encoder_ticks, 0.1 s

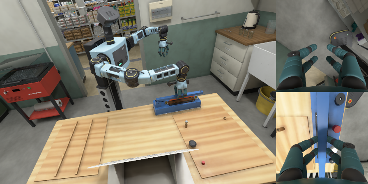R joints 79 11 -74 49 -106 94 95, 600 -96 129, -2 2 -100, -52 85 3, 15, tips 19 -15 130, 19 17 130, -19 16 131, -19 -15 131. L joints 94 87 -80 126 -82 101 -65, 364 340 233, 0 0 -100, -26 -97 0, 24, tips 18 20 131, 19 -20 131, -19 -19 131, -19 20 131. Torso joints 717. Base. Camera 727 -879 770, -41 69 -60, 90 41 -14
2949,2168,1208,2602,848,3113,3126,15,19,-15,130,19,17,130,-19,16,131,-19,-15,131,3116,3035,1134,3477,1118,3195,1304,24,18,20,131,19,-20,131,-19,-19,131,-19,20,131,717,0,0,2048

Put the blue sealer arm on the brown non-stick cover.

2946,2169,1206,2605,846,3110,3128,1,19,7,120,19,-19,108,-19,-21,106,-19,21,108,3116,3036,1134,3478,1118,3195,1304,23,18,20,131,19,-20,131,-19,-19,131,-19,19,131,717,0,0,2048
